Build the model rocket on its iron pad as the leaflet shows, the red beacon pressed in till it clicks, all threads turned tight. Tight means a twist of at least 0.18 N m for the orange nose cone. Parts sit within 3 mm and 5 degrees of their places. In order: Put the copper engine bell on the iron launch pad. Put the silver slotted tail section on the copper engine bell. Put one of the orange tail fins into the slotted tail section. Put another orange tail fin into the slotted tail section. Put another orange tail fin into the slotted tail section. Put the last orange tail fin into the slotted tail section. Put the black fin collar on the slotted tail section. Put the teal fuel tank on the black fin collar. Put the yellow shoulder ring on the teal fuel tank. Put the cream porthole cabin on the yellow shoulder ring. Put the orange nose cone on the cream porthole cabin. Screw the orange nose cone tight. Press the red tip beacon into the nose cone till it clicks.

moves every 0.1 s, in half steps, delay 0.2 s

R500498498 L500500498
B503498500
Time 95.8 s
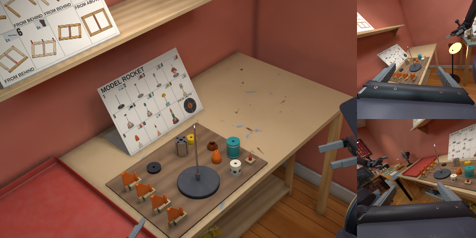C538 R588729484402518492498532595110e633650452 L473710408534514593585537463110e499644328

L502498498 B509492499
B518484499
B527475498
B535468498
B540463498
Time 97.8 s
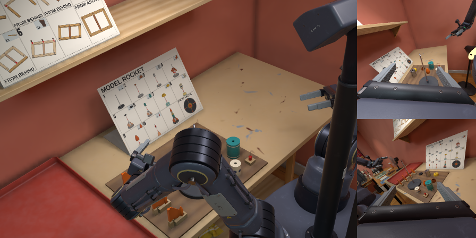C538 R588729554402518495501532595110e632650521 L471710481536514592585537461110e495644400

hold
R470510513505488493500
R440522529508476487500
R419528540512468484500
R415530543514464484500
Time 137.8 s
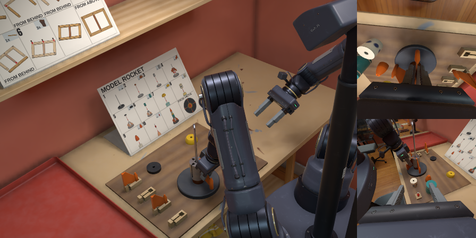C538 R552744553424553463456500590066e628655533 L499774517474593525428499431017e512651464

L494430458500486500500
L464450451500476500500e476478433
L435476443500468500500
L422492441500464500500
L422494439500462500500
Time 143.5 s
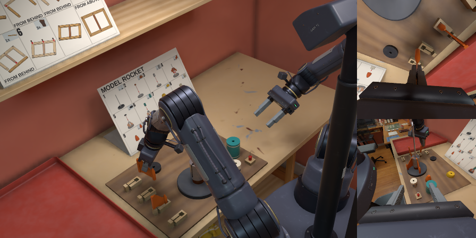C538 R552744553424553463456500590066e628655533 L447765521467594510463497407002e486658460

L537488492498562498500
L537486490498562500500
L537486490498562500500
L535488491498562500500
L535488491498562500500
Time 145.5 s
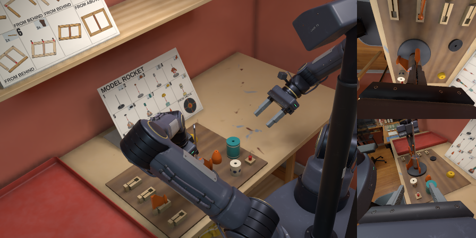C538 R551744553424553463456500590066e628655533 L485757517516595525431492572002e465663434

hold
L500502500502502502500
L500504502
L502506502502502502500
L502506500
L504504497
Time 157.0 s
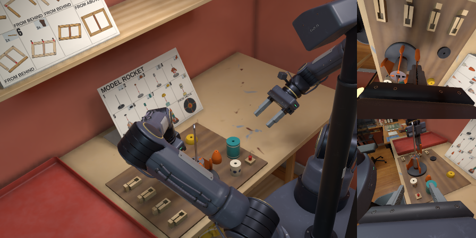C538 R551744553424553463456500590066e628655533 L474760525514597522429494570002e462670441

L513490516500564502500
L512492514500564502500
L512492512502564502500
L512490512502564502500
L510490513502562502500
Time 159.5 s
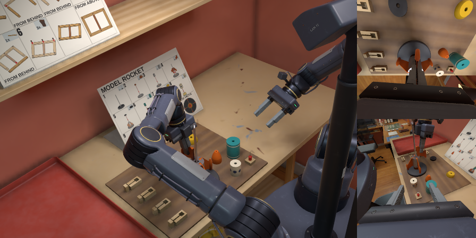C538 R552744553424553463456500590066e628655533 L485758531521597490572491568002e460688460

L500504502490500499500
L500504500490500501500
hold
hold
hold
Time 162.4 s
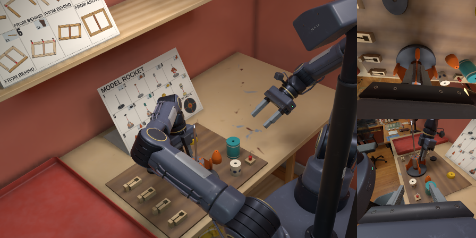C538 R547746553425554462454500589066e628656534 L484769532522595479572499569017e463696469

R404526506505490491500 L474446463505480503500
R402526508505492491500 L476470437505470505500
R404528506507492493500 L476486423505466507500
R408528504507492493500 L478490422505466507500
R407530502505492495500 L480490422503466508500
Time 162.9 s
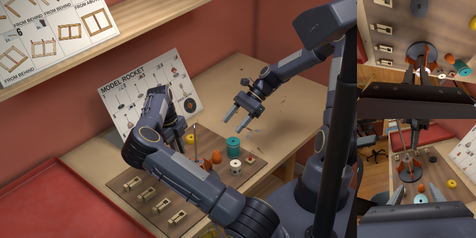C538 R521753556433561457447501585066e615665550 L478756524522597486558499581017e459686458

R405532498505494495503 L478488422503464508500
R408534493503496495500 L476490423503464508500
R407536490503496495500 L476490421503466508500e510460416
R409538487504496497500 L476490423501466508500e517462423
R407538486504498499504 L476488423499466508500e527458425
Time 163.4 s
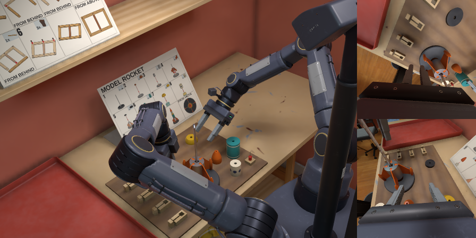C538 R496762556440566455441501581066e592675559 L471753503517598496529499596017e457673433

R409540485504498497500 L476488421499466510500e536456430
R411538485 L478490420499466510500
R409540483502498498500 L478490420499464508500
R413538485502498500503 L476490423499466508500
R421534485504498499500 L476488419497466509500
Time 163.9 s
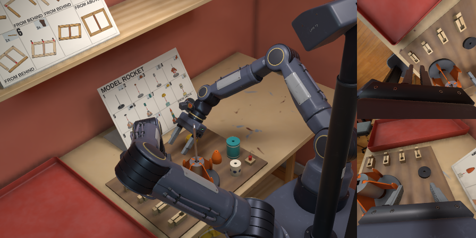C538 R471773552443568455439501579071e569688560 L465751482509600501497499600017e466661412

R440526489 L478488422497466509500
R467514495502500500500 L482490432497470509500
R492504499500500500500 L486492444497476507500
L493494467498486502500
hold
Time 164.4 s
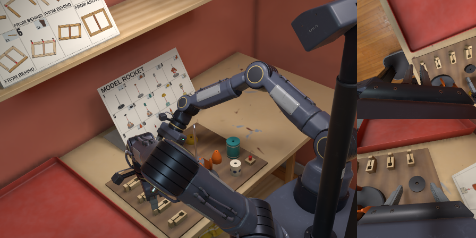C538 R454781549444570455437500578074e552699555 L458748463501600501467499594017e482650400

hold
hold
R502498500
hold
R502498500 L504498499
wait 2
L502498500
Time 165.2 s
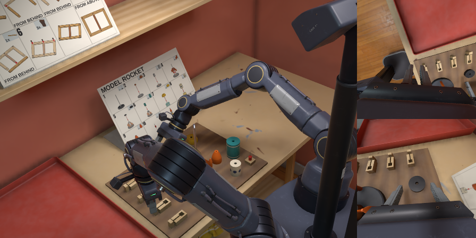C538 R455780550444570455437500578074e552699555 L458748460500600501463499593017e486648399

hold
R500502498
R486520488
R472536478500500502491
R472538476
R481526483
R492512489
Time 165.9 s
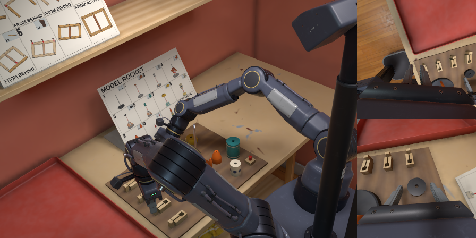C538 R450786547444569455437500578074e548703554 L458748460500600501463499593017e486648399

hold
R502498500
R502500500500500500460
R502500500500500500460
R502498500500500500490
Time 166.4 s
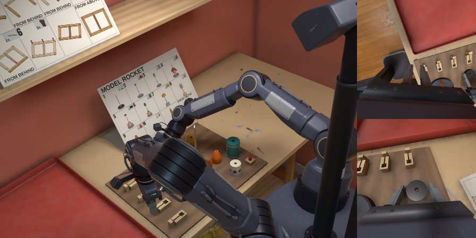C538 R448788545444569455437500578058e546706553 L458748460500600501463499593017e486648399

R502498500500500500490e505506503
R502498500500500500490
hold
hold
hold
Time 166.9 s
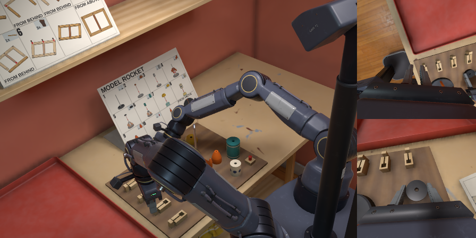C538 R448788545444569455437500578055e546707553 L458748460500600501463499593017e486648399

hold
hold
hold
R504498501
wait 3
R504472497
R509444495
R531426493
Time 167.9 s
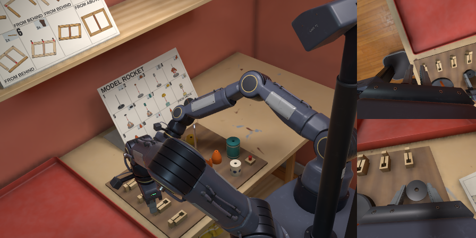C538 R449788545444569455437500578055e547707553 L458748460500600501463499593017e486648399

R555422492
R568418494
R570420492
R570420492
R571420489
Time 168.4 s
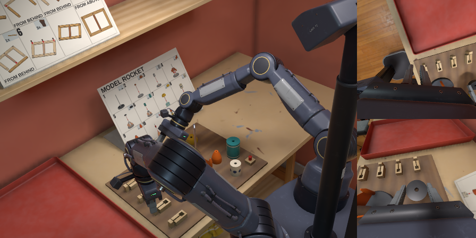C538 R458770544443569455438499578055e557689555 L458748460500600501463499593017e486648399

R571420489
R569420490
R570418492
R567420490
R567418488e570448467
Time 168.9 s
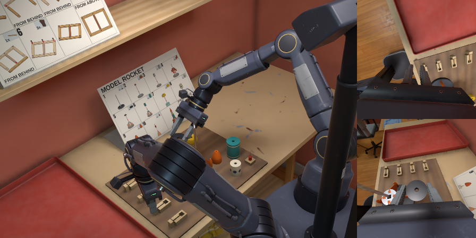C538 R477749541443569455438499578055e576669551 L458748460500600501463499593017e486648399

R564420482
R561418477
R554418468
R541428466
R529440465
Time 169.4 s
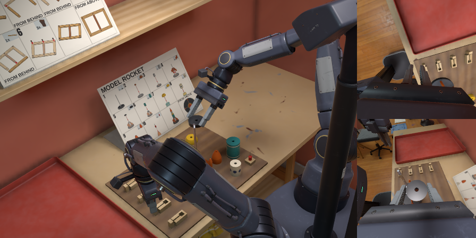C538 R494727537443569455438500578055e595654540 L458748460500600501463499593017e486648399

R515466478
hold
hold
hold
R483500482
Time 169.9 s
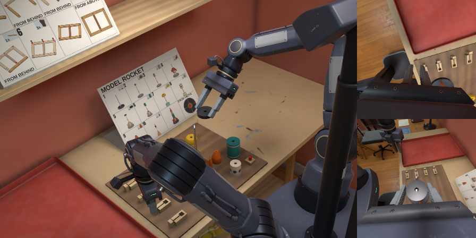C538 R500715531444569455437500578055e602648531 L458748460500600501463499593017e486648399

R463502467
R456504462
R463504467
R479508481
R493512493
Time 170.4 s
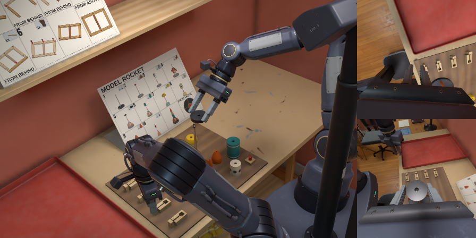C538 R494716525444569455437500578055e598648533 L458748460500600501463499593017e486648399

R502514498
R504516499
R502520500
R502526500
R502548500
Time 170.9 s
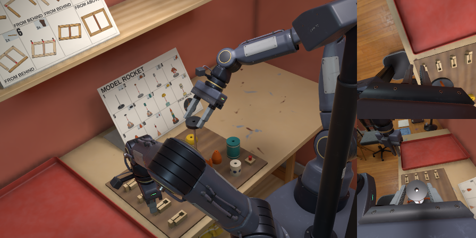C538 R491720523444569455437500578055e595649534 L458748460500600501463499593017e486648399

R502570500
R502584500e478534540
R502590500e475540546
R502590500e472544545
R504588499e472546543
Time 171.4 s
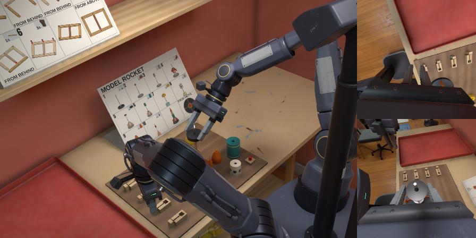C538 R490735523444569455437500578055e590655541 L458748460500600501463499593017e486648399

R504580499e475546538
R502564500e478540532
R502544500e485530522
R502526498e492518513
Re495508505
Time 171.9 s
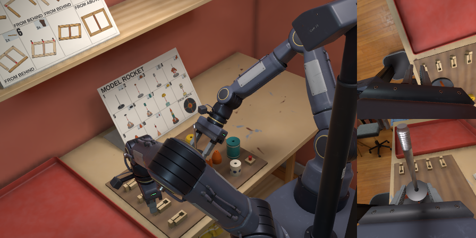C538 R491757523444569455437500578055e584667551 L458748460500600501463499593017e486648399

R502502500
hold
hold
R502500500500500500515
hold
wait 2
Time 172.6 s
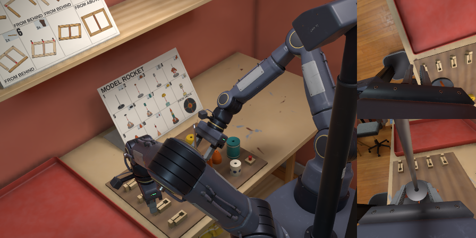C538 R491761523444569455437500578055e583669553 L458748460500600501463499593017e486648399

hold
hold
hold
hold
R520474515
R541454532
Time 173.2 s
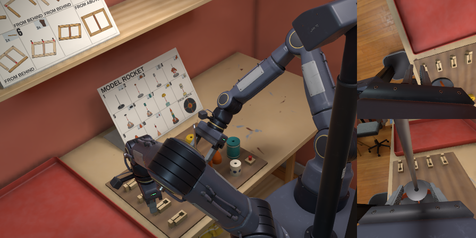C538 R491761523444569455437500578070e583669553 L458748460500600501463499593017e486648399

R556460548502500498500 L504498499
R561484560
R561516570502500498500
R562540578503500495500e533524521
R562552576505500493500
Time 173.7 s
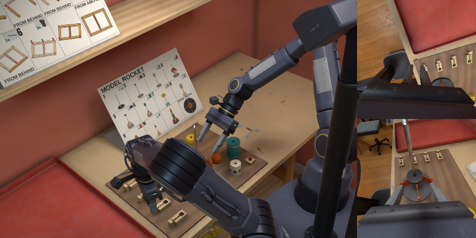C538 R503755535444570456437500578070e594663550 L458748460500600501463499593017e486648399

R567554573505500493500
R573554568505500493500
R574550566507500493500
R569542554507500491500
R557534542507500491500
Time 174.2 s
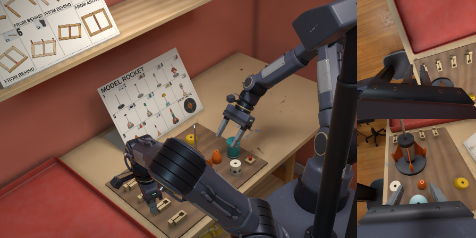C538 R521769555449575459437500578070e601669555 L458748460500600501463499593017e486648399

R534520523
R513506508
hold
hold
hold
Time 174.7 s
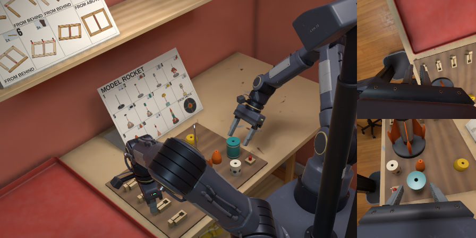C538 R531775563452579461437500578070e605672557 L458748460500600501463499593017e486648399

hold
R486522486
R472546476500500500491
R472544478
R482528485
R493514491
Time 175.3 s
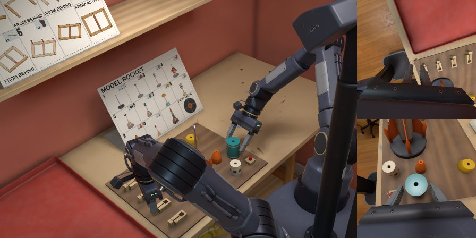C538 R527781560452579461437500578070e602675559 L458748460500600501463499593017e486648399

hold
hold
R500498498500500500460
R500498498500498500460
R500498500500498500460
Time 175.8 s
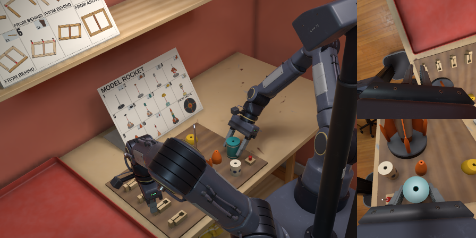C538 R525784559452579461437500578054e599678561 L458748460500600501463499593017e486648399

R502498500500500500490
R502498498500500502490
R502498498500500502490
hold
hold
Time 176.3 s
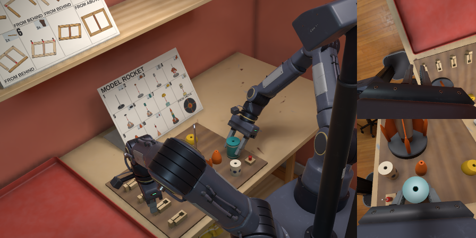C538 R525784559452579461437500578049e599678561 L458748460500600501463499593017e486648399

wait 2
R502472498
R499444494e511462476
R487420484e507448467
R477412471e500444460
R470406464e499442454
R470410462e499448454
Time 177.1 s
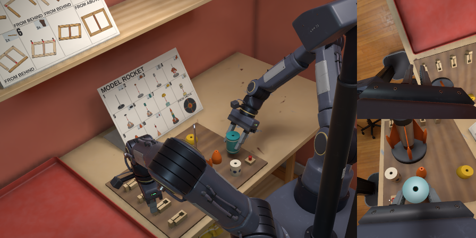C538 R524774557452579461437500578049e601671557 L458748460500600501463499593017e486648399

R470408462e501452453
R470406464500500500500e503456453
R470406464
R470406462
R470408462
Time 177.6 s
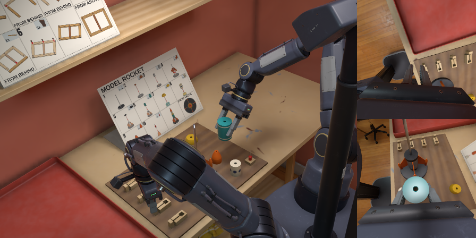C538 R516750548452579461437500578049e601657544 L458748460500600501463499593017e486648399

R470408464
R470406464
R472408464
R475420467
R480434473
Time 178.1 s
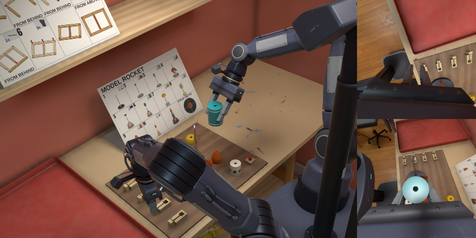C538 R507725538452579461437500578049e602648532 L458748460500600501463499593017e486648399

R490462485
hold
hold
hold
hold
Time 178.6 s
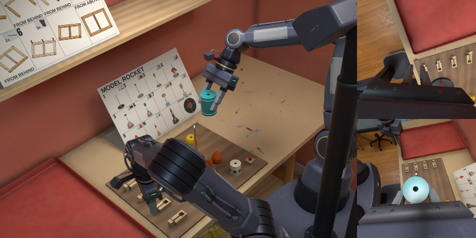C538 R503711533452579461437500578049e602646528 L458748460500600501463499593017e486648399

hold
R481500481
R458502464
R449502457
R454502460
R465506469
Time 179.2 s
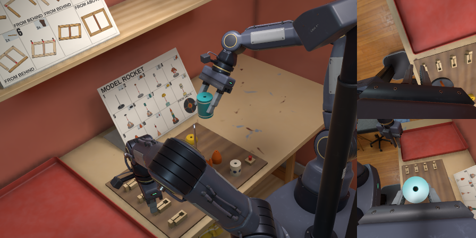C538 R498712529452579461437500578049e599646529 L458748460500600501463499593017e486648399

R479508479
R491510491
R500514498
R502516500
R504518499
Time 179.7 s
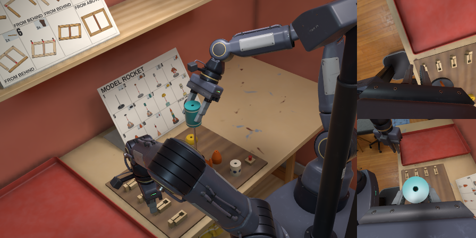C538 R490714522452579461437500578049e592647530 L458748460500600501463499593017e486648399

R504534499e494510517
R502554500
R502572500
R502588498
R502592500
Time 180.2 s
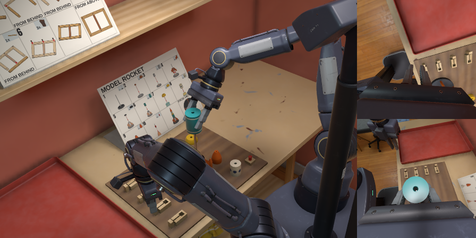C538 R490722522452579461437500578049e591649534 L458748460500600501463499593017e486648399

R502594500
R502584498
R502568498
R502546498
R502526500
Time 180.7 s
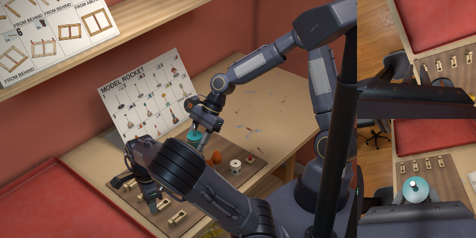C538 R490746522452579461437500578049e583657542 L458748460500600501463499593017e486648399

R502512500
hold
R502500500
hold
R502500498500500500517
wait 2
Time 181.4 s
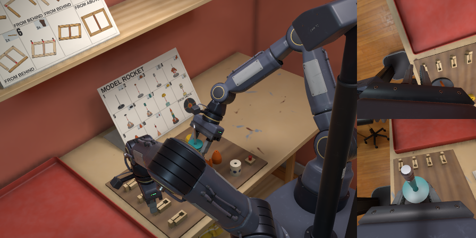C538 R490754522452579461437500578049e580660545 L458748460500600501463499593017e486648399

hold
R502498500
hold
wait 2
R516474512
R532452526
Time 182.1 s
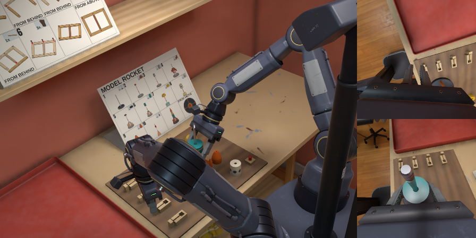C538 R490754522452579461437500578066e580660545 L458748460500600501463499593017e486648399

R539452545500502500500e551484492
R533470562502504498500e539496502
R520502580503504495500
R507534590503504495500
R497552591503504495500
